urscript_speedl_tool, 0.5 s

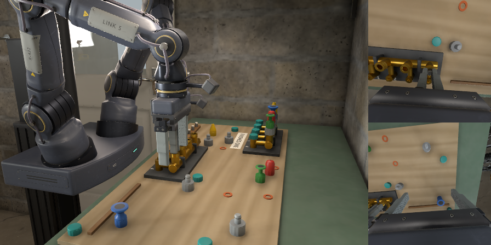R -28 251 669, 0 100 0, -32 0 -95, 110. L -37 345 927, 0 100 0, -32 0 -95, 12. Base. Camera 447, -1 27 96, 100 3 0

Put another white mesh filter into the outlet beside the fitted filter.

speedl(in_tool([0.000, 0.000, 0.000, 0.00, 0.00, 0.00]), a=5) # right
rq_move(0) # right
speedl(in_tool([0.000, 0.000, 0.000, 0.00, 0.00, 0.00]), a=5) # left
rq_move(198) # left
set_base([0.000, 0.000, 0.000])
